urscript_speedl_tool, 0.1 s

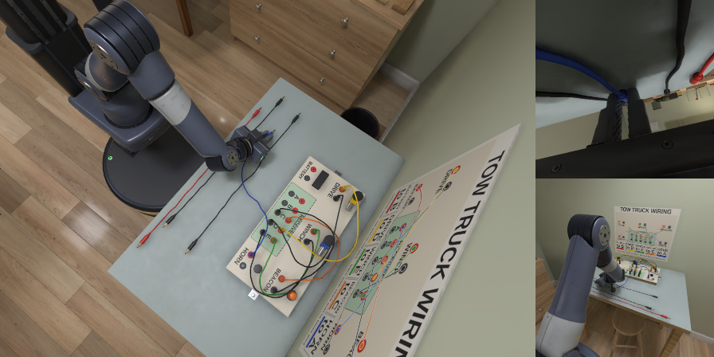R 55 815 410, 57 56 60, -72 0 69, 10. Base. Camera 831, 7 95 31, 100 -7 0

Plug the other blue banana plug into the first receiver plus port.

speedl(in_tool([-0.109, -0.036, -0.091, -0.04, 0.11, -0.17]), a=5)
rq_move(254)
set_base([0.000, 0.000, 0.00])
